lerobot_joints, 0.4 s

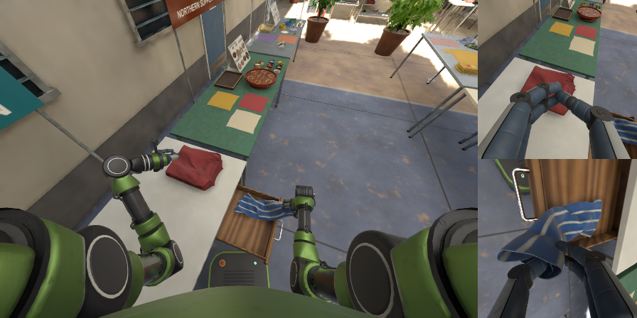R joints 15 -6 88 -15 -84 -83, 415 -281 857, 15 39 -91, 32 85 42, 0, tips 0 -4 145, 12 6 147, -12 6 147. L joints 30 2 129 63 -104 68, 536 301 1231, 76 -8 -64, -10 -99 0, 0, tips 0 5 141, 12 -3 146, -12 -3 146. Torso joints 809. Base. Head 0 55. Camera 105 0 1804, 57 0 -82, 0 -100 0
{"right_j1.pos": 15.3, "right_j2.pos": -5.6, "right_j3.pos": 87.7, "right_j4.pos": -15.1, "right_j5.pos": -83.6, "right_j6.pos": -82.9, "right_grip.pos": 0, "right_thumb_x.pos": 0.0, "right_thumb_y.pos": -4.2, "right_thumb_z.pos": 145.3, "right_index_x.pos": 11.5, "right_index_y.pos": 5.6, "right_index_z.pos": 147.0, "right_middle_x.pos": -11.5, "right_middle_y.pos": 5.8, "right_middle_z.pos": 146.8, "left_j1.pos": 30.1, "left_j2.pos": 2.4, "left_j3.pos": 128.8, "left_j4.pos": 63.5, "left_j5.pos": -104.5, "left_j6.pos": 67.6, "left_grip.pos": 0, "left_thumb_x.pos": 0.0, "left_thumb_y.pos": 4.6, "left_thumb_z.pos": 140.8, "left_index_x.pos": 11.5, "left_index_y.pos": -2.8, "left_index_z.pos": 146.0, "left_middle_x.pos": -11.5, "left_middle_y.pos": -3.0, "left_middle_z.pos": 145.8, "t1.pos": 809.2, "forward.pos": 0.0, "left.pos": 0.0, "turn_left.pos": 0.0, "pan.pos": 0.0, "tilt.pos": 55.0}

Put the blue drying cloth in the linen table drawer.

{"right_j1.pos": 15.3, "right_j2.pos": -6.6, "right_j3.pos": 94.2, "right_j4.pos": -15.0, "right_j5.pos": -89.0, "right_j6.pos": -84.3, "right_grip.pos": 0, "right_thumb_x.pos": 0.0, "right_thumb_y.pos": 27.9, "right_thumb_z.pos": 122.4, "right_index_x.pos": 11.5, "right_index_y.pos": -21.8, "right_index_z.pos": 130.6, "right_middle_x.pos": -11.5, "right_middle_y.pos": -20.9, "right_middle_z.pos": 131.1, "left_j1.pos": 30.1, "left_j2.pos": 2.2, "left_j3.pos": 128.5, "left_j4.pos": 63.4, "left_j5.pos": -104.3, "left_j6.pos": 67.2, "left_grip.pos": 0, "left_thumb_x.pos": 0.0, "left_thumb_y.pos": -10.2, "left_thumb_z.pos": 132.3, "left_index_x.pos": 11.5, "left_index_y.pos": 10.8, "left_index_z.pos": 138.5, "left_middle_x.pos": -11.5, "left_middle_y.pos": 10.6, "left_middle_z.pos": 138.4, "t1.pos": 777.2, "forward.pos": -0.1, "left.pos": -0.1, "turn_left.pos": 0.0, "pan.pos": 0.0, "tilt.pos": 54.8}
